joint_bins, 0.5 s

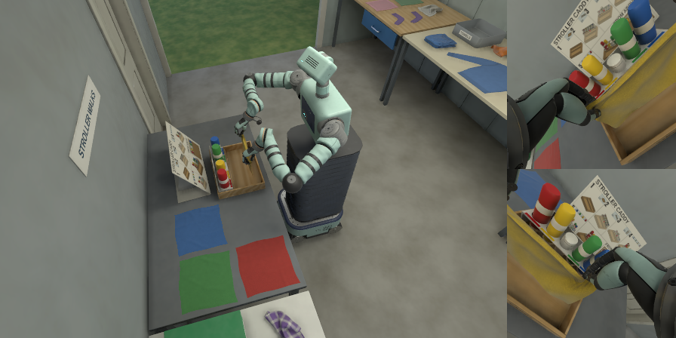R joints 73 51 -61 126 86 -115 122, 449 -97 214, 0 -1 -100, 100 1 0, 0, tips 12 46 100, 18 45 104, 2 46 107. L joints 66 46 -57 125 82 -120 122, 449 96 191, -1 0 -100, -100 -1 1, 0, tips 13 -35 103, 18 -45 105, 3 -46 103. Torso joints 273. Base. Camera 594 1109 1356, -10 -63 -77, -97 24 -7

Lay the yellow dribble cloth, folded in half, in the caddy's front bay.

126 131 129 130 127 130 126 0 128 128 128 128 128 128 128 128 128 130 126 126 127 129 126 131 0 128 128 128 128 128 128 128 128 128 128 127 117 128
